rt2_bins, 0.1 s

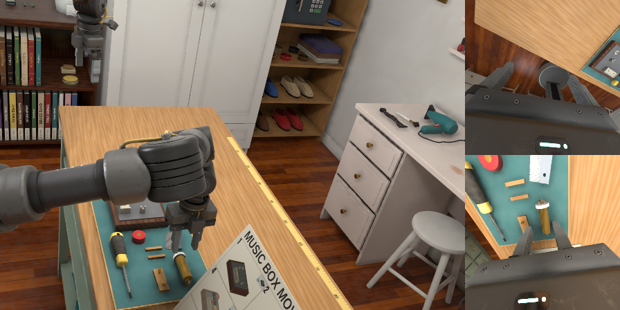R 549 -301 95, 0 0 -100, 98 -20 0, 40. L 546 319 278, 0 0 -100, 0 -100 0, 110. Base. Camera -24 -1012 910, 59 63 -51, 79 -58 20

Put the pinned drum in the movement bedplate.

0 128 127 125 128 128 126 162 128 128 128 128 128 128 0 128 128 128
